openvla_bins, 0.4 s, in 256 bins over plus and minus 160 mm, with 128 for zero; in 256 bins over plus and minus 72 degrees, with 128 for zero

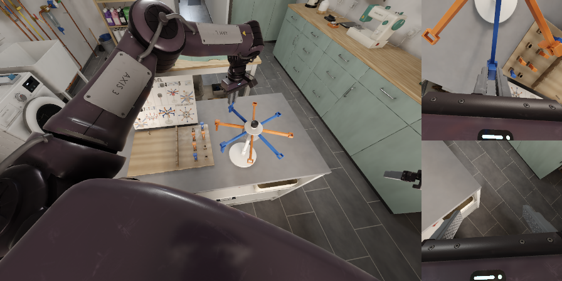R 571 116 383, 40 12 91, 86 29 -42, 110. L 101 -187 666, 0 54 84, -84 45 -29, 13. Base. Head 22 57. Camera 1610, 0 -54 -84

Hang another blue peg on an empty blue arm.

128 128 128 128 128 128 255 128 138 144 128 128 128 0 128 128 128 128 128
